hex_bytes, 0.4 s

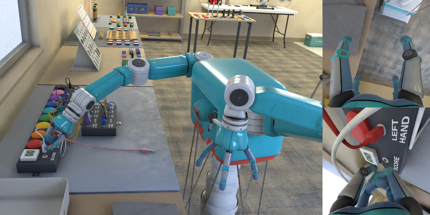R -383 643 1035, -58 69 -44, 68 12 -72, 8, tips 0 -6 125, -12 0 96, 0 16 123, 18 0 75. L 199 481 705, 0 100 0, 31 0 95, 126, tips 0 73 123, 73 0 123, 0 -73 123, -73 0 123. Base. Camera 1506, 3 41 91, 100 -6 0

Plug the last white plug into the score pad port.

840824885800800800FFF800800800800800800800800800800800800800800800800800800000800800800800800800800800800800800800800800800
